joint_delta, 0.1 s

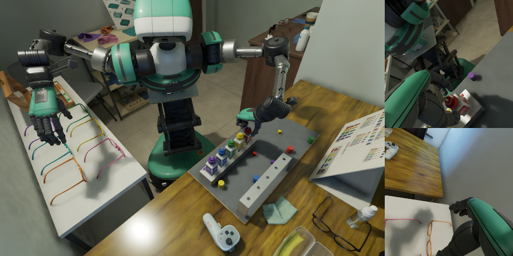R joints 56 119 -20 119 110 -63 18, 444 -398 277, 0 0 -100, 100 0 0, 96, tips 15 -12 123, 21 106 124, 4 106 125, -13 107 122, -28 104 102. L joints 125 49 -113 86 131 -107 -129, 475 256 120, 0 0 -100, 97 26 0, 42, tips 16 -18 124, 23 -75 126, 6 -75 125, -10 -41 65, -22 -39 59. Torso joints 136. Base. Camera 987 -66 706, -70 12 -70, 22 97 -5

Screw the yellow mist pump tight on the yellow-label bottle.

R502501501500502498499500 L528534485512545548609500t500500500i500499499m500500500r500501501l500500500 T499 B500500500
